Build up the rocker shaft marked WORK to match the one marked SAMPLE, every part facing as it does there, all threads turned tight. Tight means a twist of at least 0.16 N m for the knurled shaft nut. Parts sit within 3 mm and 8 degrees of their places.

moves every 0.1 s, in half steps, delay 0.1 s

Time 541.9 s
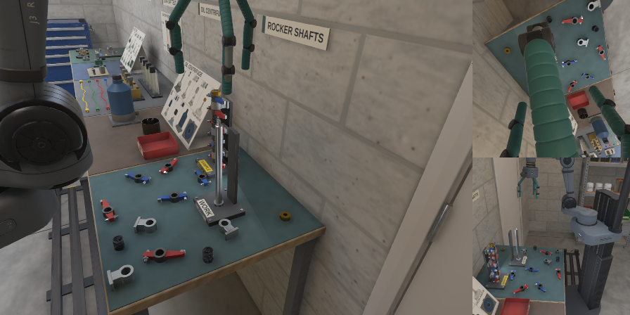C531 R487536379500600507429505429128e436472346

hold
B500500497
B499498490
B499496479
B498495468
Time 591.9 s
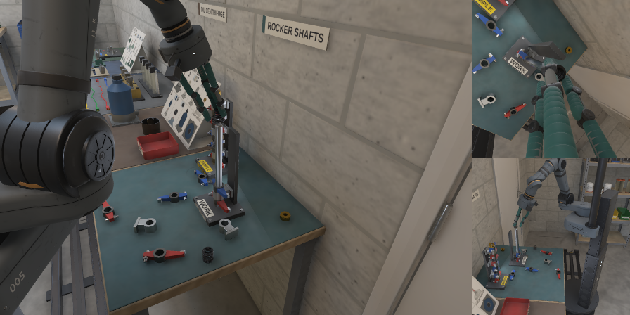C531 R483570423536592518581460542032e447479356

R499524499
R500526500
R501532501
R500542500
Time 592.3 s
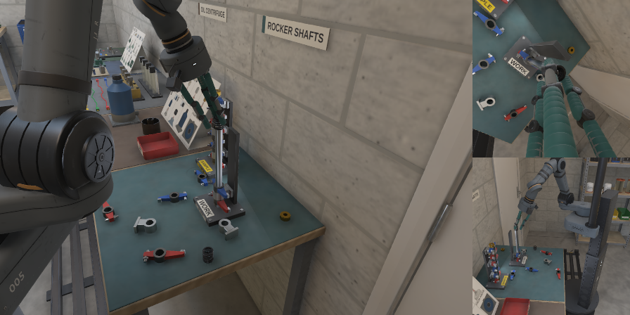C531 R483575423536592518581460542032e447480358

R500556500
R501574499
R501588499
R500598500500500500500
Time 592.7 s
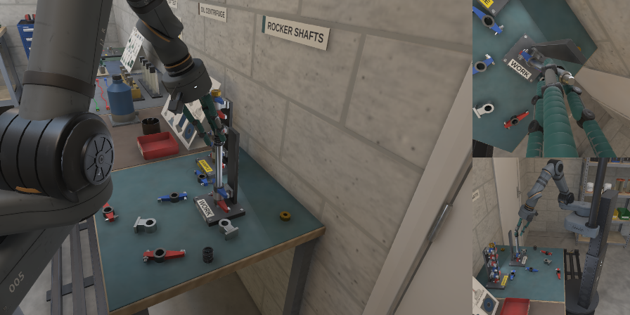C531 R483589423536592518581460542032e449484363

R500604500
R500598500
R499588499
R499568499
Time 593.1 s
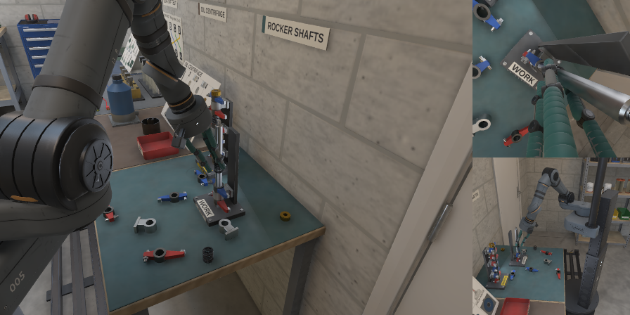C531 R483611423536592518581460542032e451495373

R500548500
R500530500
R500518500
hold
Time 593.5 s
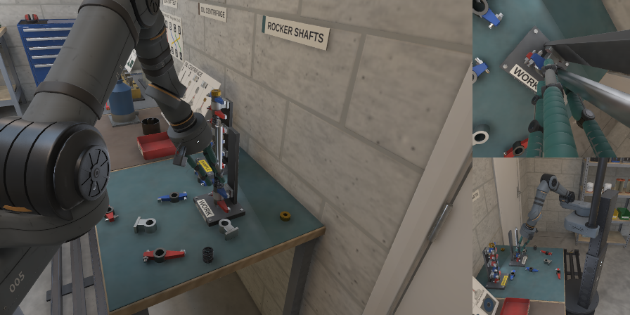C531 R483621423536592518581460542032e452504376

hold
hold
R501502499500500500510
hold
hold
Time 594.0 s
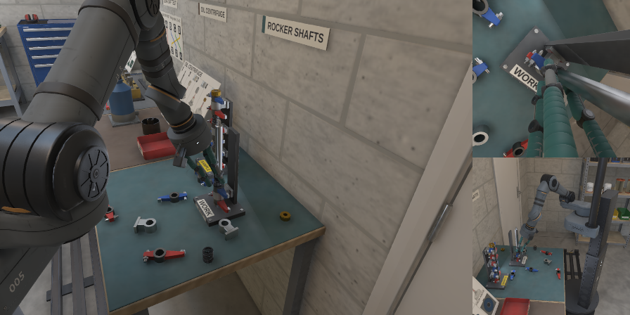C531 R483621423536591519581460542033e451505376

hold
hold
hold
R491490498
R480476490
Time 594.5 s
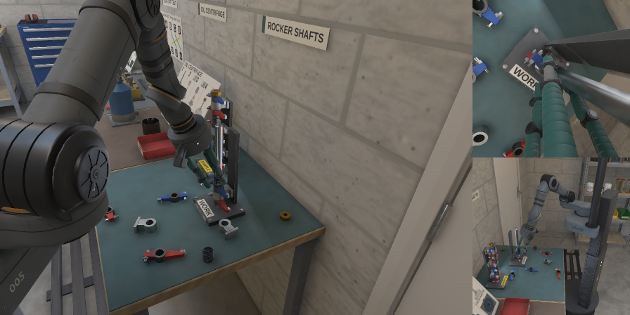C531 R483621423536591519581460542042e452505376

R461458489500504503500
R442444493505510507500
R439456520506518514500
R449494559510528522500
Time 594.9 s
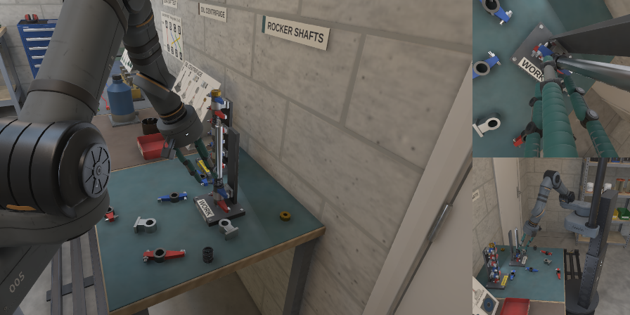C531 R475613421534592519583461539042e447497372

R471530589511534526500
R492550595511536526500
R506556586511534526500
R513556579511532524500
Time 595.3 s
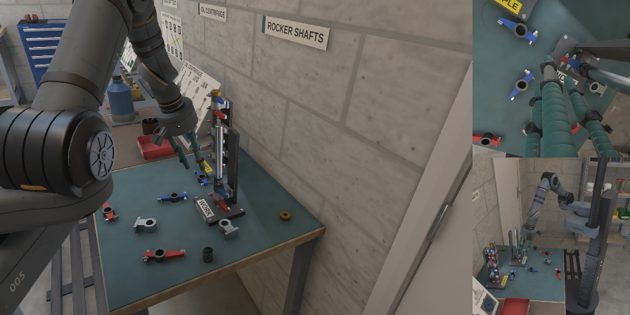C531 R468616438522596519596475515042e447501384

R515550567508526518500
R511538550506516511500
R509522529505508507500
R503508511
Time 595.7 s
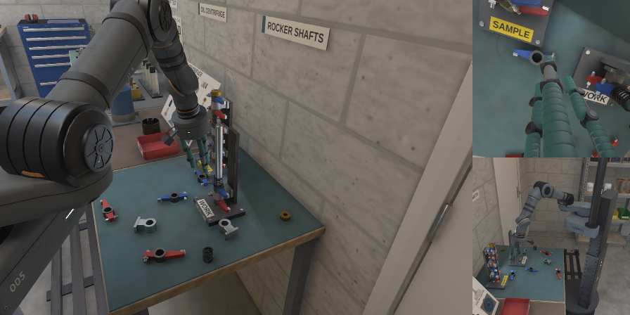C531 R470627452513597520599488495042e452513396

hold
hold
hold
R506528500501498499494
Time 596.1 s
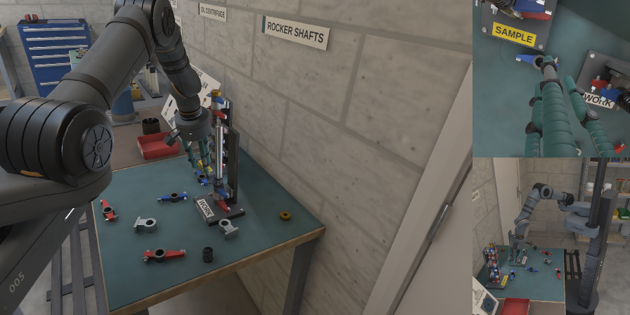C531 R471628453512597521599490493042e453515397

R511556499
R508558500
R503546500
R500538500
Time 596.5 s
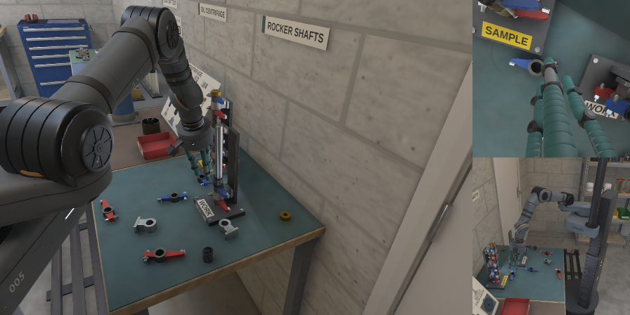C531 R472637453512597522599489494036e454522399

R499536499
R500526500
R501516501
R500508500
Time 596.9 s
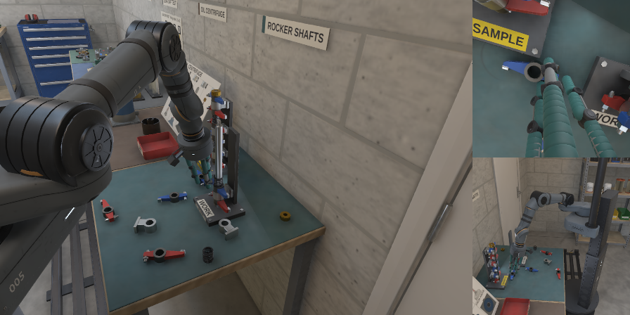C531 R472645453512597522599489494036e454527401

hold
hold
R499502499500500500464
hold
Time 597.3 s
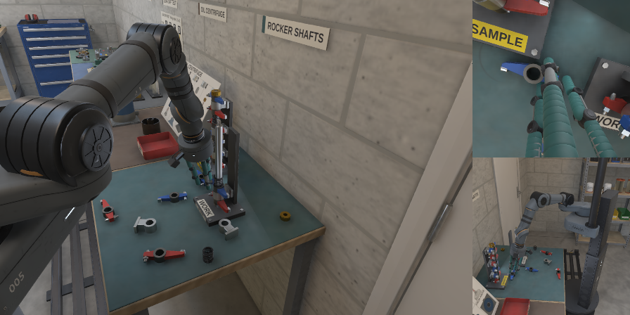C531 R472646453512597522599489494036e455528401

hold
R499500501
hold
hold
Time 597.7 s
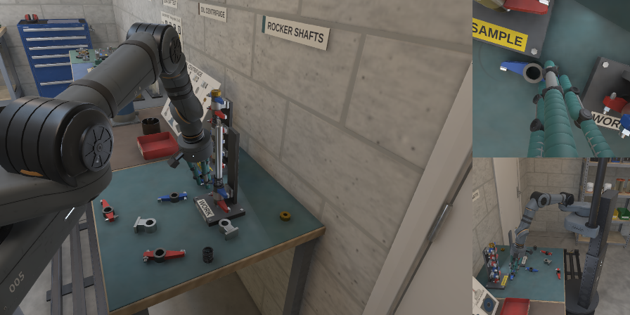C531 R472646453512597522599489494025e454528401

R501490501
R501468501499502501500
R487448499497516506500
R461440492495538512500
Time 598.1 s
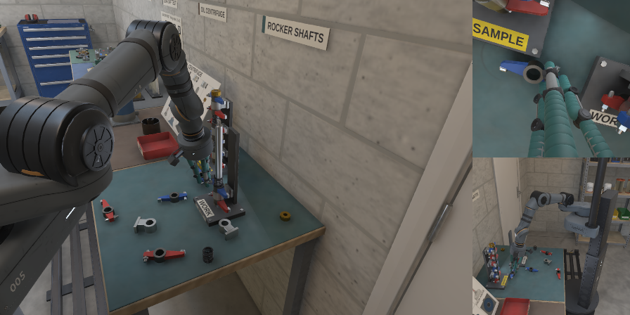C531 R472643453512597521599489494023e454526400

R438454488494556516500
R427480485492562517500
R426500484491564516500
R426510484489566515500
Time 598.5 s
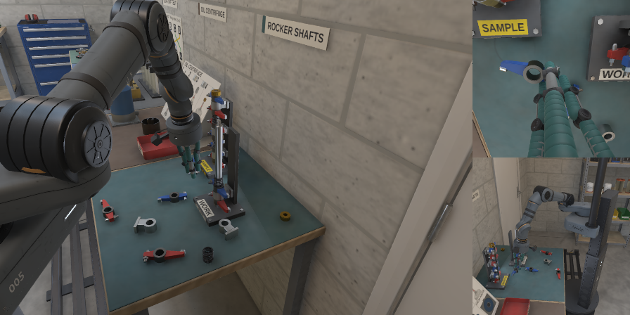C531 R461634451508599514591498459023e448518400

R426514484491566513500
R426514484491560510500
R434512484492550509500e469514510
R450510490495534506500
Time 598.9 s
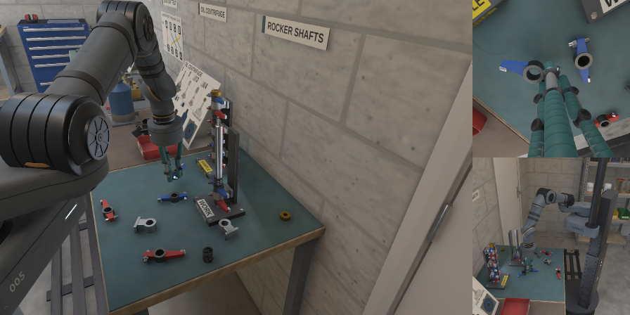C531 R444636447503600503561501421023e440519405

R470506494496518504500
R486502498499506501500
hold
hold
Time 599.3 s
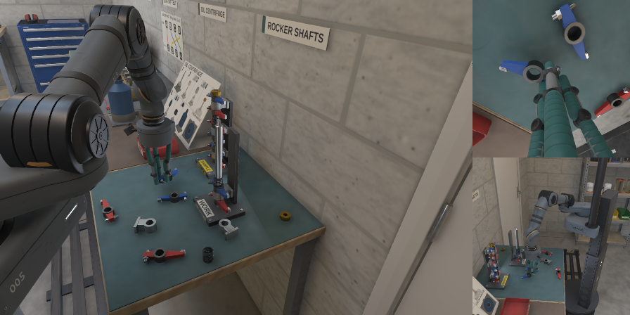C531 R437638446500600499547499412023e436521406

R501498499
R501506499504500496500
R500518497511500491500
R496524496512500489500
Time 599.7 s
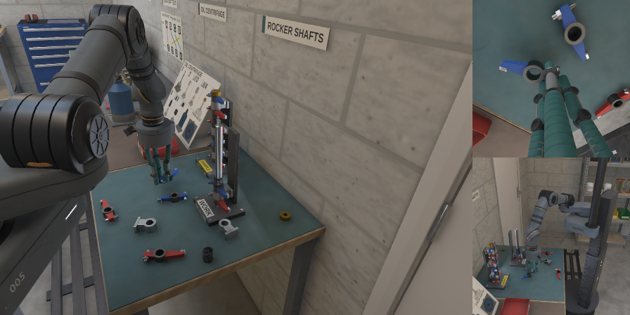C531 R437639446501600501547500412023e435521405

R497526497
R500524500
R501518501
R500508500
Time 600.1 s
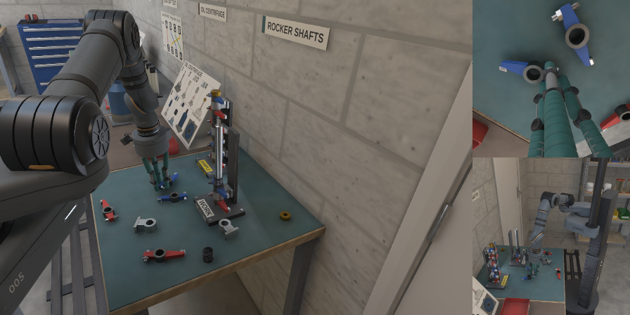C531 R437644445506600506547502412023e433524405

hold
hold
R500500500
hold
R500500500500500500510
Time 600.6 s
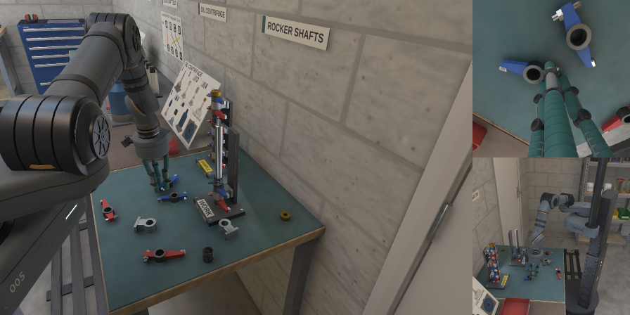C531 R436646445506600506547503412023e433525405

R500500500500500500507
hold
hold
R500488500
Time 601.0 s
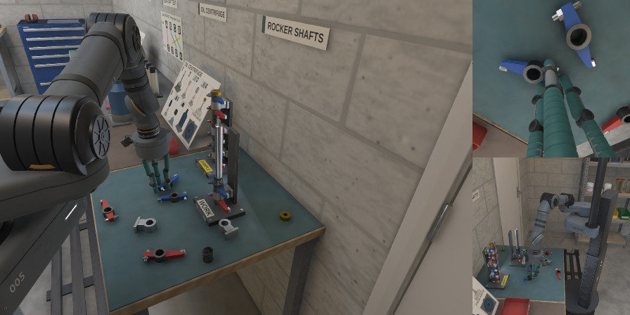C531 R436646445506600506547503412030e433525405

R499466499
R497458497504488498500
R497464497508466497500
R499476499511448494500
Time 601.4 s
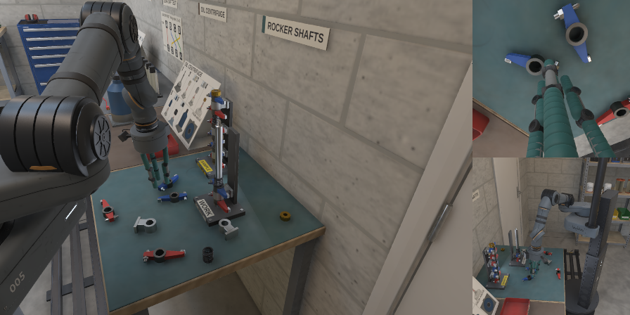C531 R436639445506599509553504415030e433520403

R500486503514438491500
R500490503514434488500
R499492501512434487500
R499492501509434484500
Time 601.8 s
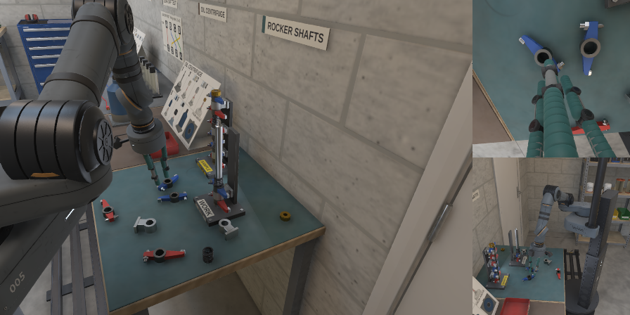C531 R436636445507597522586505449030e433515398

R500492500506434481500
R500492500505434480500
R500492500502436477500
R500492500497436476500
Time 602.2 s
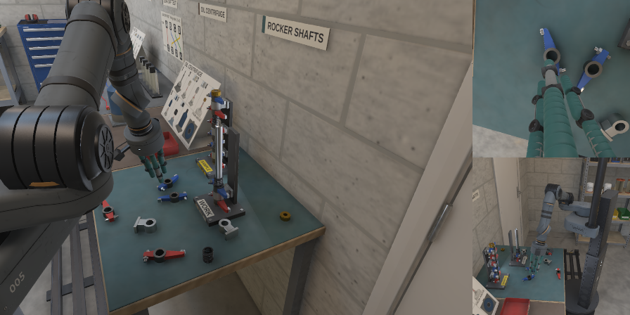C531 R436634445507595530600493497030e434514392

R500492500492436476500
R501494501489436476500
R501494501489438476500
R501492499486440477500
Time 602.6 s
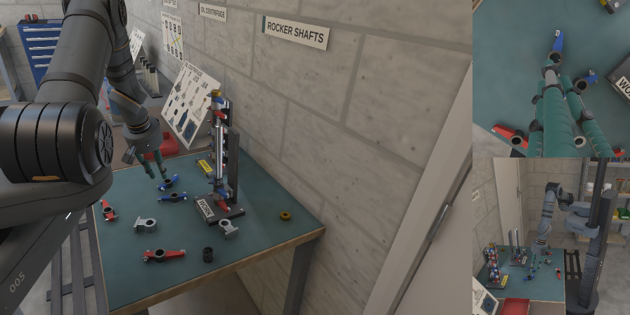C531 R436632445510595528586477545030e432511394

R500490497485444478500
R499492499485452484500
R500494500489466488500
R501496499494480492500
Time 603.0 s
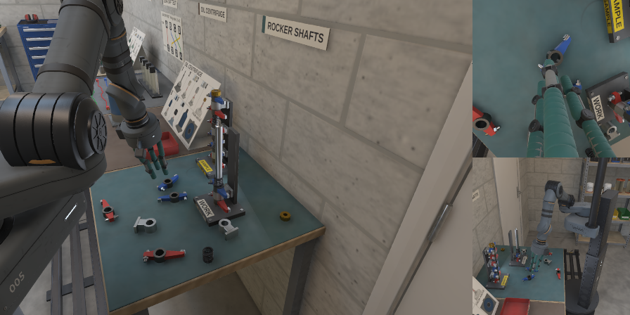C531 R436630445513596523558474577030e429507400

hold
R501500499499500499500
hold
hold
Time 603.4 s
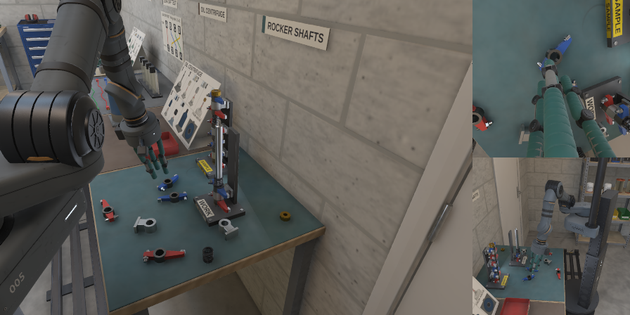C531 R436630445514597522553474581030e428506402

R500534500500500500506
R501566501500502500500
R501568501
R501548501
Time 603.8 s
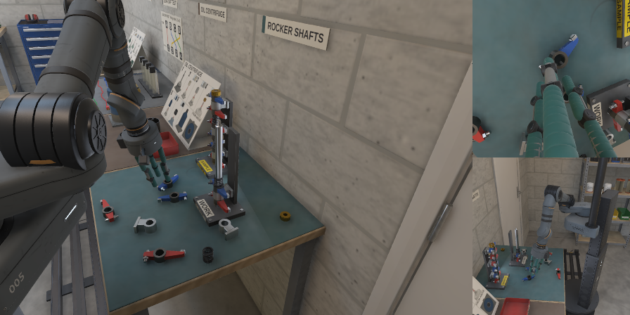C531 R436639445515597521554474580036e428513403

R499528499
R499514499
R500506500
R500504500
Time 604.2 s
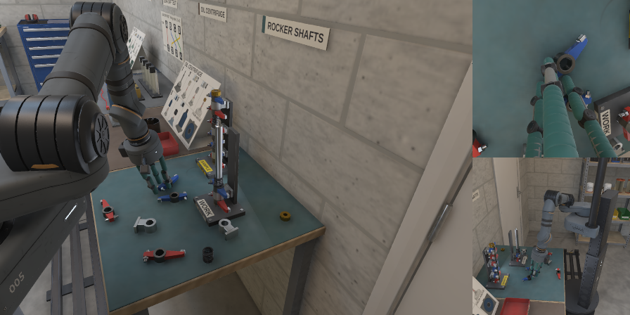C531 R436645445515597521554474580036e428520404

hold
hold
R501502501500500500464
hold
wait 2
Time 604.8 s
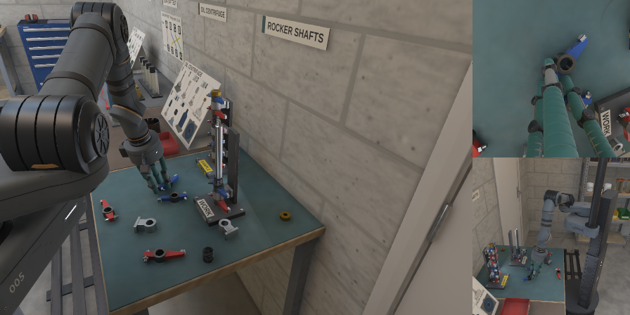C531 R436645445514597521554474580030e428520404

hold
R500500500
R500488500
R500466500500502500500
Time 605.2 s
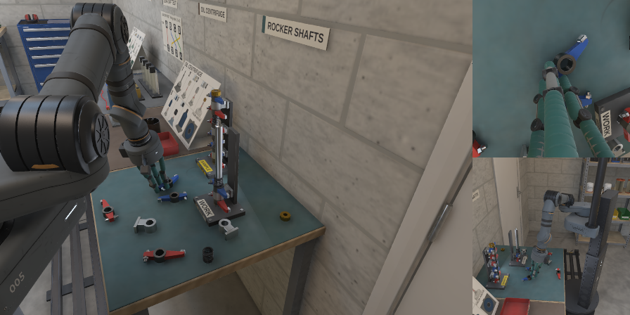C531 R436645445514597521554474580023e428520404

R501436499507512504500
R507410495516528506500
R514396491522540512500
R516394488525546517500
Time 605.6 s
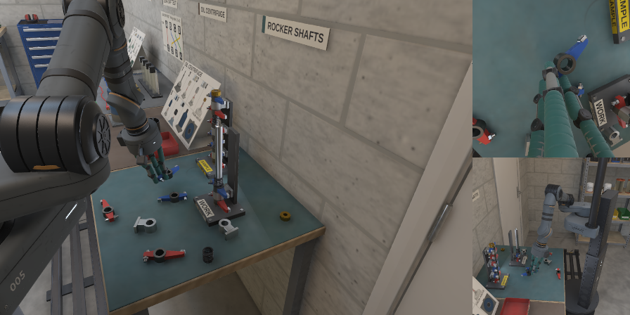C531 R437633445515596526562471573023e430510397

R518400489525550520500
R518404486522552520500
R519404488520554523500
R521408486515556525500e516436447
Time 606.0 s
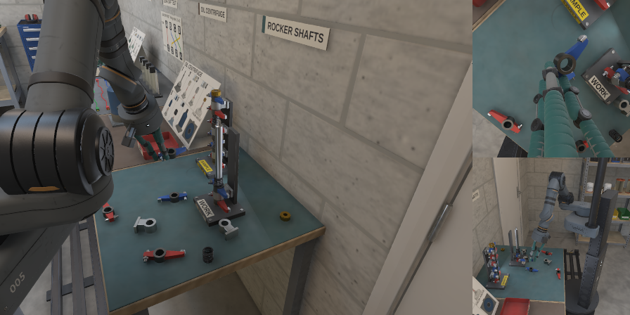C531 R441611442514592538587471539023e435496378

R526410486508558526500e515434460
R528412487503558524500
R529416486496558523500
R533414484490560523500
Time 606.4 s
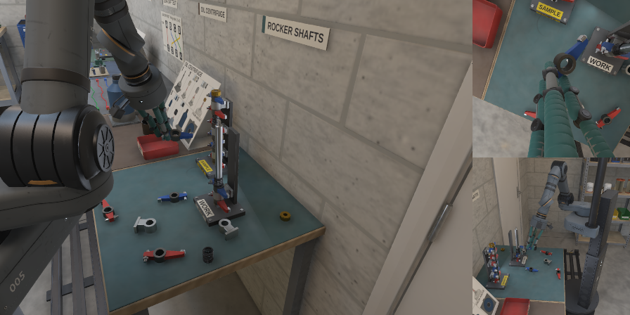C531 R446591439513591539599487497023e438483367

R536418484484558521500
R543424485478558515500
R552432487475556510500
R563440490472556507500
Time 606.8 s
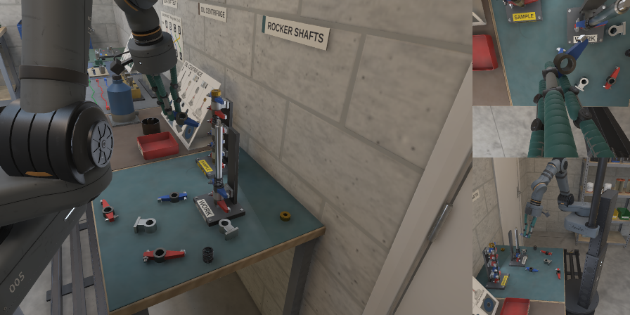C531 R454573435512597522589499455023e441479364

R575454492470554503500
R588470496469552499500
R588486498470546497500
R579498502474538496500
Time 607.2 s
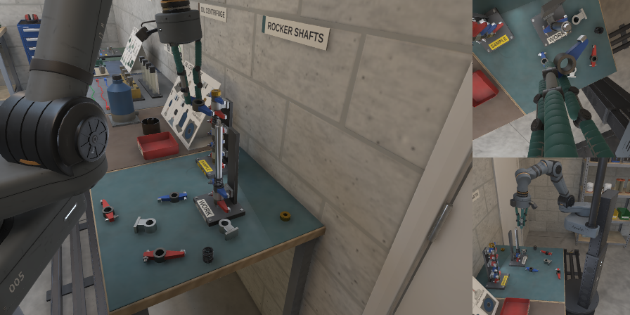C531 R470563432512599495564489424023e445485379

R562506502481528494500
R543506503487518494500
R523504502494508495500
R508502500497502497500
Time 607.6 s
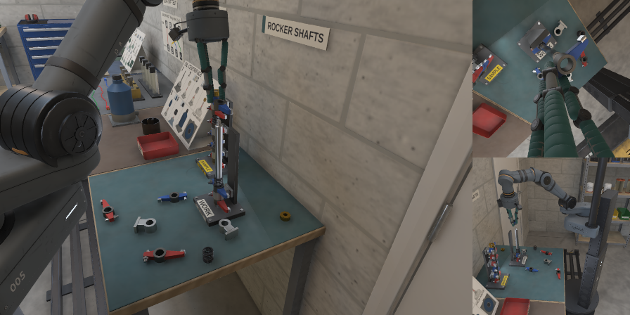C531 R483563433511597478546476414023e451498395

hold
hold
R500500500
R497508497499500499500
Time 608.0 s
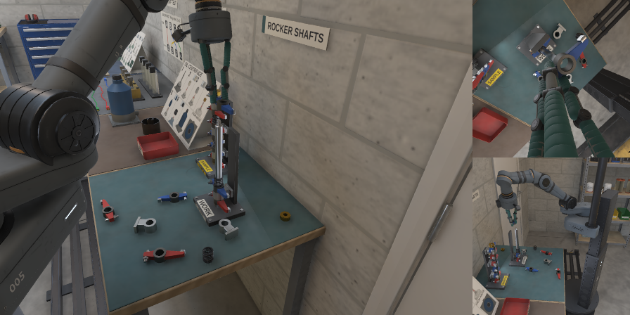C531 R484563433512597477545474414023e452500396

R490524493
R488530492
R490524493
R494520495
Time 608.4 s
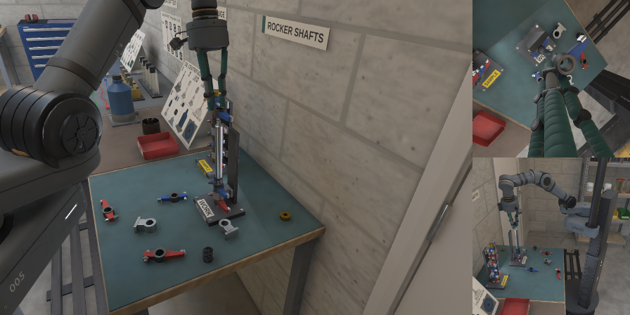C531 R483568432513596476545473415023e451498395

R497522497
R497522500
R500522500
R500524500
